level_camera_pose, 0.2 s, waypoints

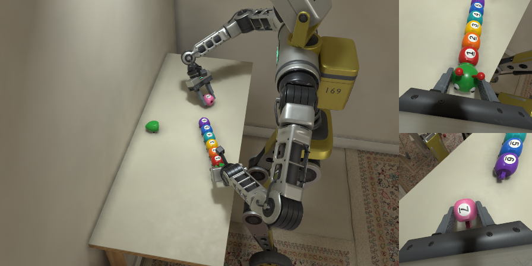R 40 1129 1268, 42 81 -41, -70 1 -71, 47. L 82 1134 874, -16 74 65, 97 0 23, 55. Base. Camera 1898, 0 73 69, 100 0 0
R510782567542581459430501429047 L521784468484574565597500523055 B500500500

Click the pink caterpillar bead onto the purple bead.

R505782559529581449413500451034 L521784468484574565597500523042
